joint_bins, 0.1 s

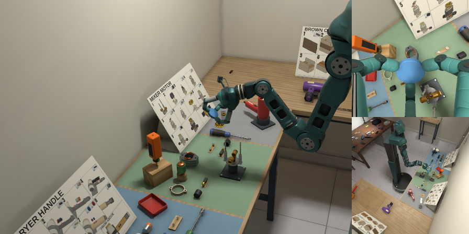R joints 19 7 131 27 -65 144, 541 -98 261, 63 -14 -76, -76 -32 -57, 42, tips 0 -29 136, 26 15 136, -25 15 135. Torso joints 702. Base. Camera 301 1330 1134, 23 -82 -52, -97 -22 -8

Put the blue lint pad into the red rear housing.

128 128 128 128 128 128 47 128 128 128 128 128 128 128 128 128 128 149 127 116
